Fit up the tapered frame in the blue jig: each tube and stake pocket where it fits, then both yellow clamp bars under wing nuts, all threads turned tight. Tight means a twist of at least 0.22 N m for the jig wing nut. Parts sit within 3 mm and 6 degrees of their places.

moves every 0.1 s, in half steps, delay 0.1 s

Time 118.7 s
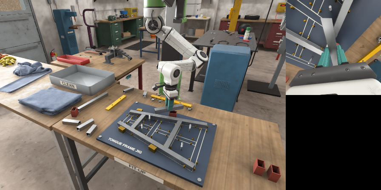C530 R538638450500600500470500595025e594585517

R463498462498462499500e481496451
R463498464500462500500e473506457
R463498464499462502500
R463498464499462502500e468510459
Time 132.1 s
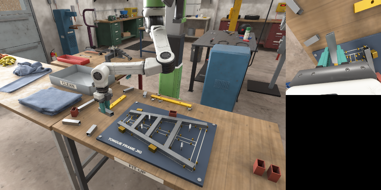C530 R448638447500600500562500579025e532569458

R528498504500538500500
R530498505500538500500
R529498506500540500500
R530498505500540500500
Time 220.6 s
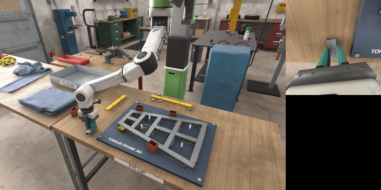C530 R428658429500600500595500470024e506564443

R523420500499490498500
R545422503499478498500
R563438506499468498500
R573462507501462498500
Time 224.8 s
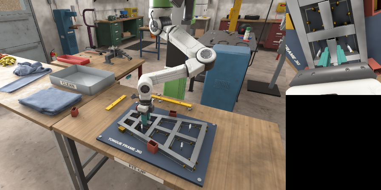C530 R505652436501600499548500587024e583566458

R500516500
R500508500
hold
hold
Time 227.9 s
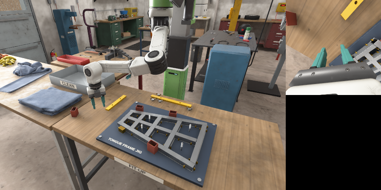C530 R435637457501600500592499540046e517562439

R395498532499528502500
R395498532500528500500
R395502532500528500500
R397504531501528502500
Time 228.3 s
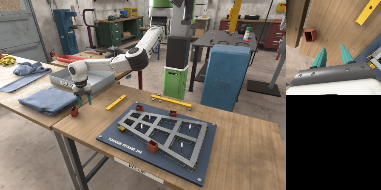C530 R410637464501600500599499517046e495560445

R409508528499526502500
R427512521499520502500
R449514517500514500500
R475512507
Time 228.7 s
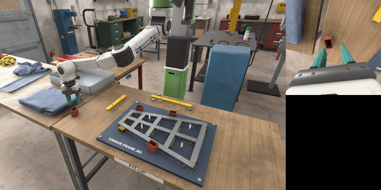C530 R393639469500600500600500501046e476559455

R491508504
R498504499499500502500
hold
hold
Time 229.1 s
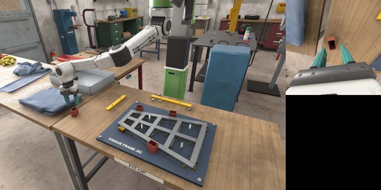C530 R390641470500600500600500498046e473560459

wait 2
R498510501
R494522500
R494540500
R496550499500502500500
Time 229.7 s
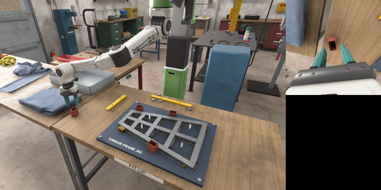C530 R390642470500600500600500499046e472561460

R498550499e494532521
R499540502
R500524500
hold
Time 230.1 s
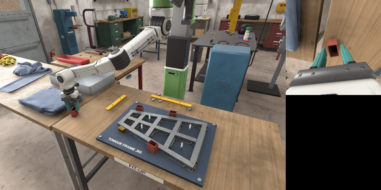C530 R389653470500600500600500498046e470567464

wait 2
R500500500500500500460
R500500500500500500460
R499500502500500500460
hold
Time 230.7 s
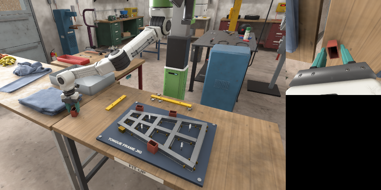C530 R389654470500600500600500498046e470567464

R500498500
R500498500500500500463
hold
R500498500
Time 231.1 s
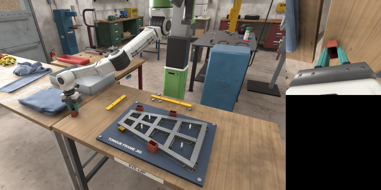C530 R389654470500600500600500498030e470567464

R500492500
R500480500
R502456499500498500500
R507430496
R527416487500492500500
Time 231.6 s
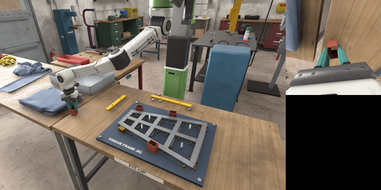C530 R389650470500600500600500498030e471565463

R551420473500484500500
R574440459500476500500
R589466451501472498500
R599486447501470498500e598506449
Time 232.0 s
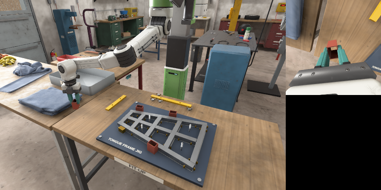C530 R396636466500600500600500506030e482558451

R601496446501470498500
R601500448500468500500
R599500447500468500500
R599498446500468500500
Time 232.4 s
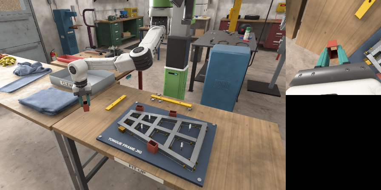C530 R419633454500600500595500530030e503559442

R599498446500470500500
R601498448500470500500
R599500447500470500500e601506496
R599500446501468498500
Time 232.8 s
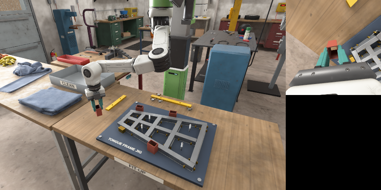C530 R439633443499600500587501550030e524559438

R599502446501468498500
R596506449500470500500
R589516453500474500500
R571526462500478500500
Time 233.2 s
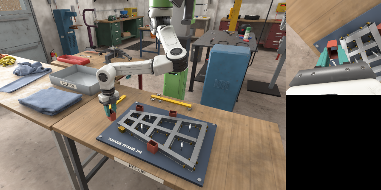C530 R457634433500600500575500566030e544559439

R547534474500486500500
R525530486500492500500
R510518495
R502506499
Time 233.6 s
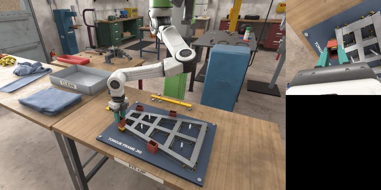C530 R471640426500600500565500576030e553562442

R499502502
hold
hold
hold
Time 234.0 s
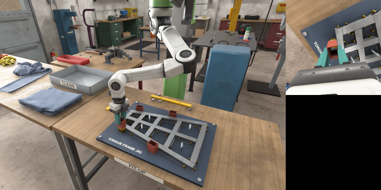C530 R471641426500600500565500576030e553562442

R500504500
R499512502
R499514502501500498500e495514503
R500512500
R500510500
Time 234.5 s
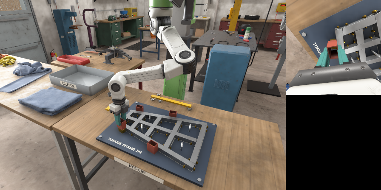C530 R471644426500600500565500576030e553564442

R500512500
R499518502
R499520502
R502520501
